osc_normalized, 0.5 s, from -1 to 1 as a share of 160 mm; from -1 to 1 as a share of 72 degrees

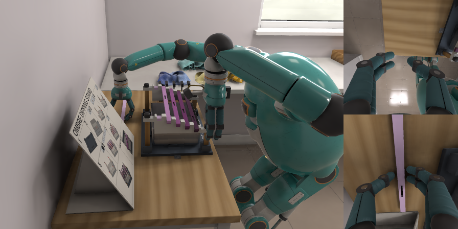R 679 -150 20, 0 0 -100, -100 -1 0, 25, tips 0 -22 145, 12 20 146, -12 20 147. L 388 367 229, 0 0 -100, 1 -100 0, 27, tips 0 23 146, 12 -22 147, -12 -21 146. Base. Camera 562 1111 648, -8 -89 -44, -100 7 3

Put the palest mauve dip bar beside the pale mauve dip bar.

[0.001, 0.000, -0.008, 0.000, 0.000, 0.000, 0.85, 0.000, 0.063, 0.000, 0.000, -0.030, 0.000, 0.000, -0.027, 0.000, 0.000, 0.000, 0.000, 0.000, 0.000, 0.000, 0.57, 0.000, 0.000, 0.000, 0.000, 0.000, 0.000, 0.000, 0.000, 0.000, 0.000, 0.000, 0.000]
